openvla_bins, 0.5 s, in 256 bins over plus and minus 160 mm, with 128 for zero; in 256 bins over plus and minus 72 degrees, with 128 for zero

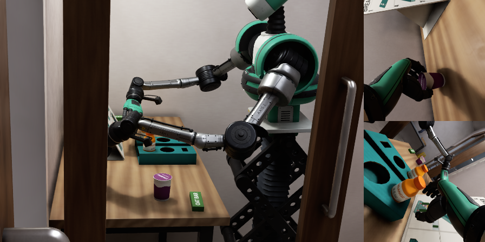R -197 47 1950, -30 95 -12, 30 -3 -95, 58, tips 15 10 124, 21 83 126, 4 83 125, -13 84 122, -27 86 109. L -298 148 1624, -52 85 -4, 52 28 -80, 50, tips 16 -14 124, 21 -79 125, 3 -79 125, -13 -74 121, -28 -75 109. Base. Camera 699, 6 -95 -29

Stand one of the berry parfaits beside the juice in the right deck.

128 128 128 128 128 128 156 128 128 128 128 128 128 128 128 128 128 128 128 128 128 128 207 93 149 127 137 130 94 127 128 128 128 128 128 128 128 128 128 128 128 128 128 128 128 128 128
